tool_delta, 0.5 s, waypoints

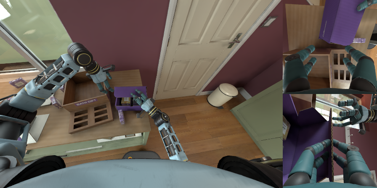R -38 465 339, -70 -24 67, 1 -94 -33, 0, tips 19 -4 130, 19 9 131, -19 6 130, -19 -7 131. L -193 415 365, 15 97 19, 26 15 -95, 74, tips 18 45 131, 19 -45 131, -19 -45 131, -19 45 131. Base. Head 0 54. Camera 1477, 0 81 58, 100 0 0

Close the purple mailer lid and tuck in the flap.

R494487503472499473500t500521487i500462472m500468475r500535474 L582520547481481526488t500497500i500505500m500506500r500495500 B500500500
